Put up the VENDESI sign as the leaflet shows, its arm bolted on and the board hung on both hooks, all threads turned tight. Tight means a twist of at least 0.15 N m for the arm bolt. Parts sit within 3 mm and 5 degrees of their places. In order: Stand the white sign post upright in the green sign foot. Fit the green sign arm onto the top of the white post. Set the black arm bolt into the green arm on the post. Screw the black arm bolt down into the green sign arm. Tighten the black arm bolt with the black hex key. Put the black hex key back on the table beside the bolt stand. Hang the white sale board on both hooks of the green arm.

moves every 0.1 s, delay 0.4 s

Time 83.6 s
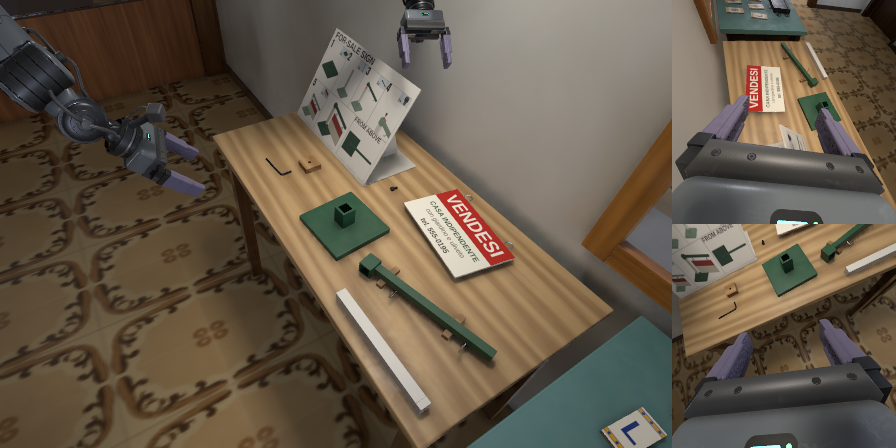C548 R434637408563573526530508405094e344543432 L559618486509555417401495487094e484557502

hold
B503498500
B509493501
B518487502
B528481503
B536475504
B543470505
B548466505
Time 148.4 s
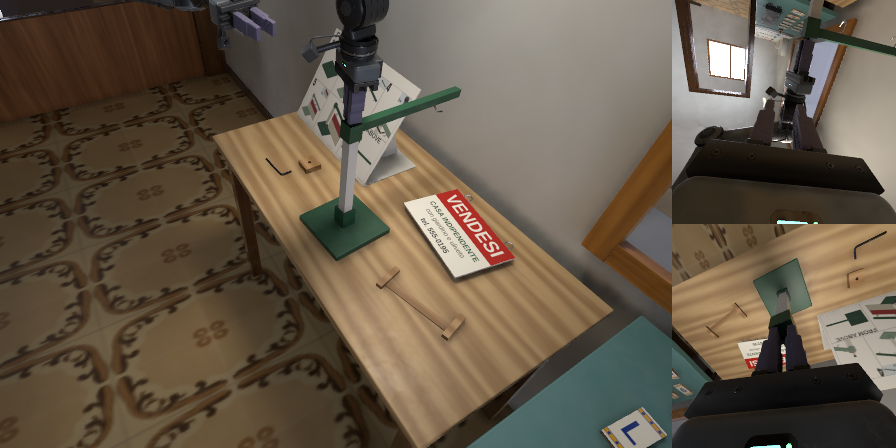C548 R511619431498600499473501596012e463522386 L468589462567510427574502568028e353593546

R500499500499524499500
R500499500500512500500
hold
R500500499500500500500
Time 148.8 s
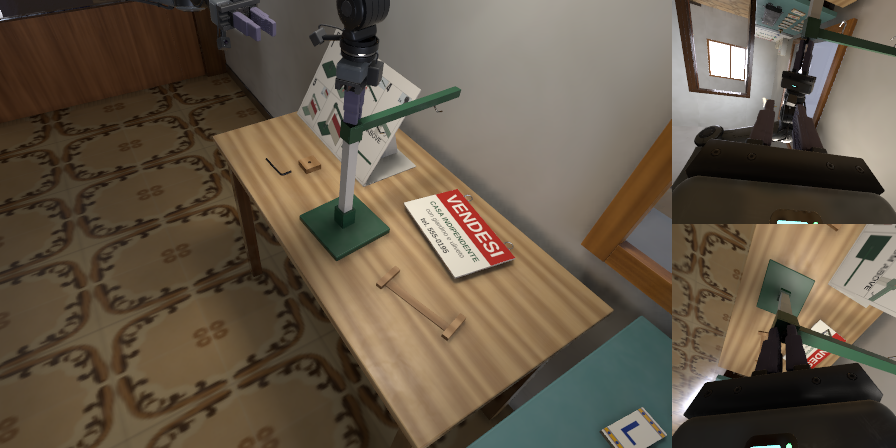C548 R512619431498600500545501589012e463522386 L468589462567510427574502568028e353593546

hold
hold
hold
R500500500500478500500
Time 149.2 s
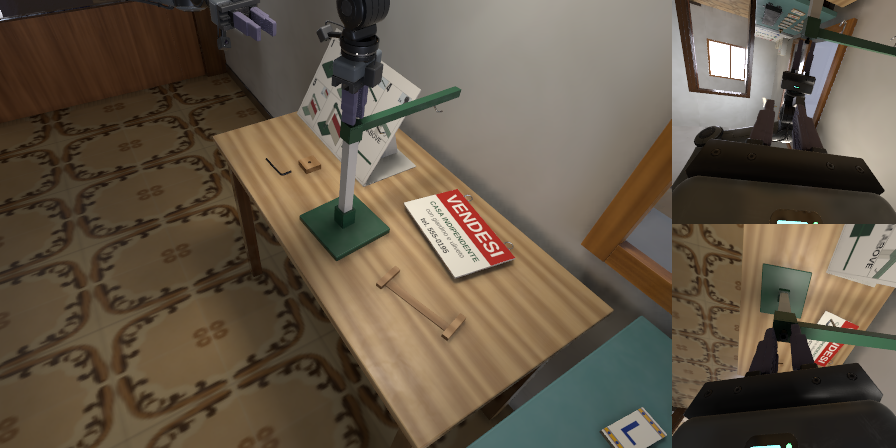C548 R512619431498600500558501581022e463521386 L468589462567510427574502568028e353593546

R500500500501455500500
R500500500501447501500
R500500500501447501500
R500500501501447500500
R500500500501447500500
R500500500501447500500
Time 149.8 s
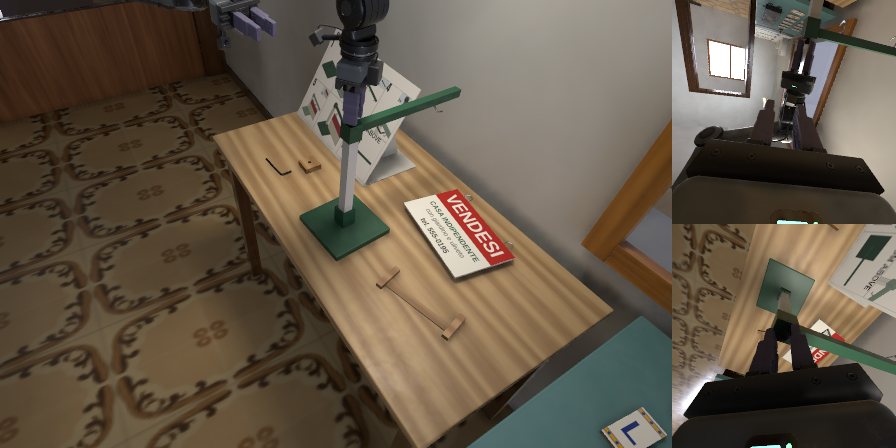C548 R512619431498600500529501596022e463521386 L468589462567510427574502568028e353593546

R500500500501447500500
R500500500501447500500
R500500500501447500500
R500499500500447500500
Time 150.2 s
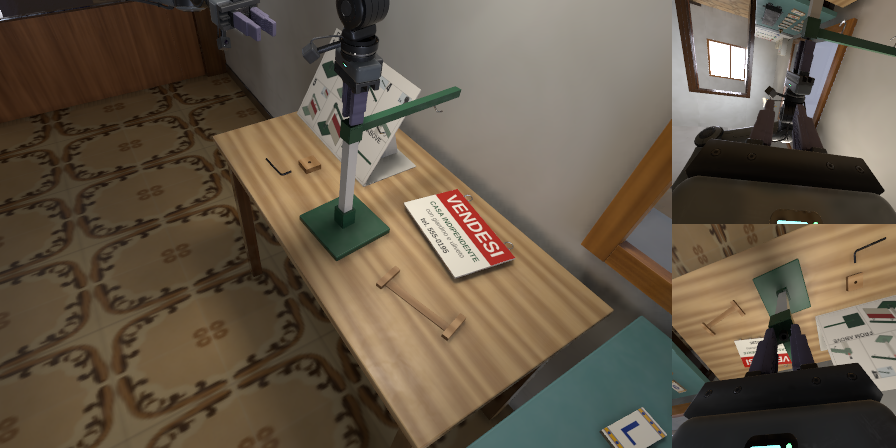C548 R512619431498600500451500587022e463521386 L468589462567510427574502568028e353593546

R500499500500448501500
R500500500501447501500
R500501500501447500500
R500500500501447500500
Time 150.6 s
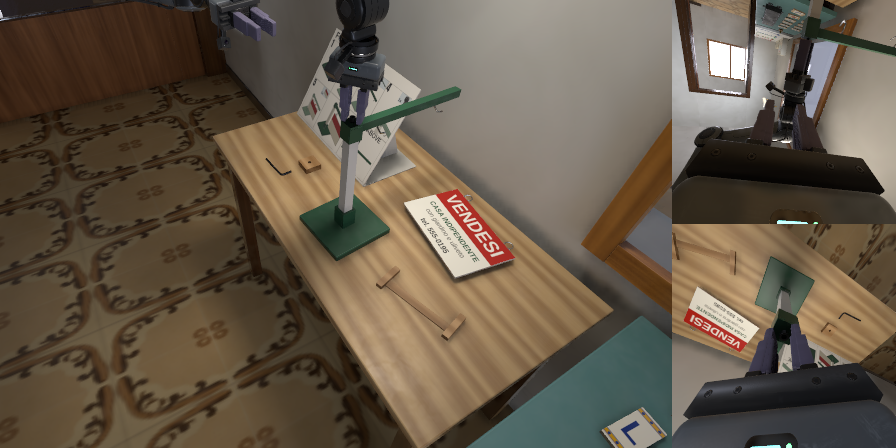C548 R512619431499600500403499524022e463521386 L468589462567510427574502568028e353593546

R500500500501447501500
R500500500501447501500
R500500500501447500500
R500500500501447500500
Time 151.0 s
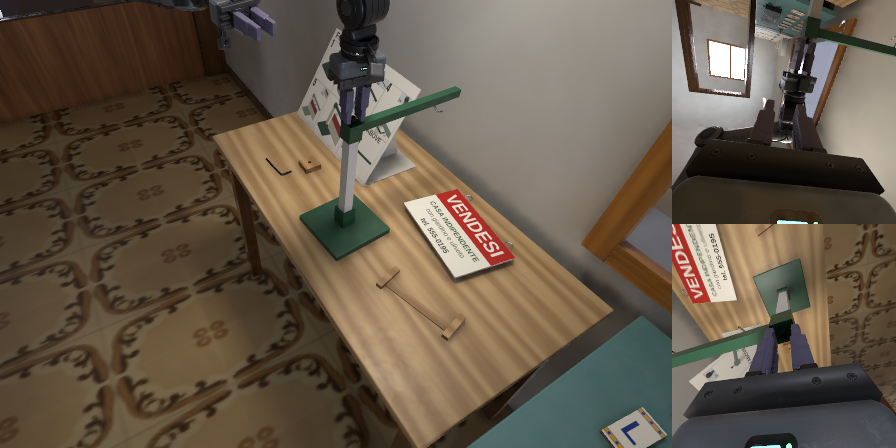C548 R512619431498600499415498447022e463521386 L468589462567510427574502568028e353593546

R500500500501447500500
R500500500501447500500
R500500500501447501500
R500500500501447501500
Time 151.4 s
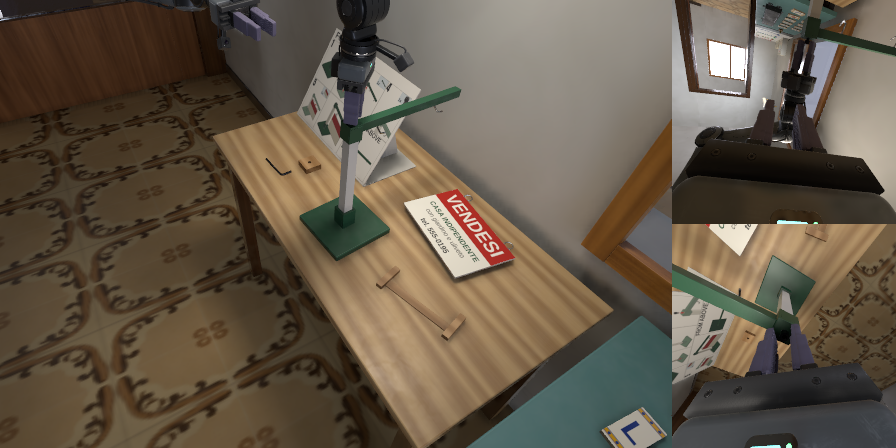C548 R512619431498600499479499402022e464521386 L468589462567510427574502568028e353593546

R500500500501448500500
R500500500501447500500
R500500500501447501500
R500500500501447501500
